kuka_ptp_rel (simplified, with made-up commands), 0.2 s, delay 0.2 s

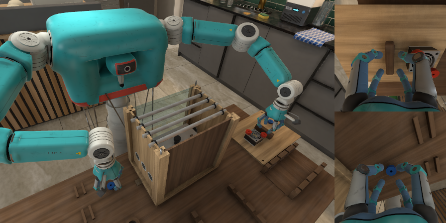R joints 69 49 -80 110 74 -77 -123, 407 -180 15, 0 0 -100, -95 -32 0, 42, tips 0 -28 123, 27 0 123, 0 28 123, -27 0 123. L joints 76 71 -100 61 -67 63 -44, 514 547 36, 0 -1 -100, 73 -68 1, 48, tips 0 31 123, 31 0 123, 0 -31 123, -31 0 123. Torso joints 377. Base. Camera 769 -221 650, -61 43 -66, 52 85 7

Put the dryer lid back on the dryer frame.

R: GRIP(42.2)
L: PTP_REL {A1 -0.60, A2 -0.45, A3 0.03, A4 -0.41, A5 0.05, A6 -0.52, A7 -0.14}
L: GRIP(48.5)
